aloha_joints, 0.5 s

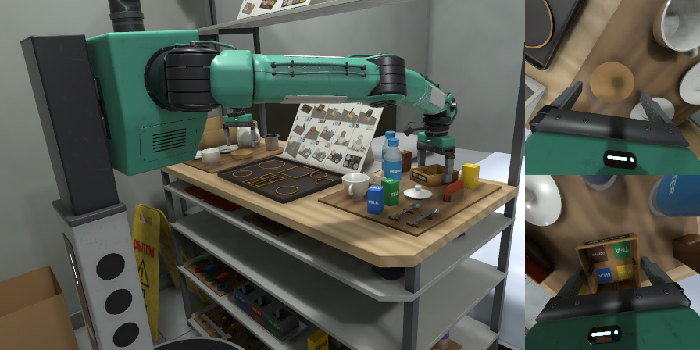R joints 85 30 -107 43 102 -73 34, 780 -384 33, 0 0 -100, 38 93 0, 104. L joints 74 59 -84 98 -100 83 -113, 589 362 71, 0 0 -100, -45 89 0, 110. Torso joints 688. Base. Camera -306 -942 427, 58 76 -30, 78 -63 -8
[1.293, 1.022, -1.472, 1.711, -1.738, 1.446, -1.978, 1.00, 1.475, 0.529, -1.870, 0.747, 1.772, -1.271, 0.589, 0.95, 0.688, 0.000, 0.000, 0.000]

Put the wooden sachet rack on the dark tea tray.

[1.293, 1.022, -1.472, 1.711, -1.738, 1.445, -1.978, 1.00, 1.486, 0.533, -1.866, 0.756, 1.769, -1.284, 0.594, 0.74, 0.688, 0.000, 0.000, 0.000]
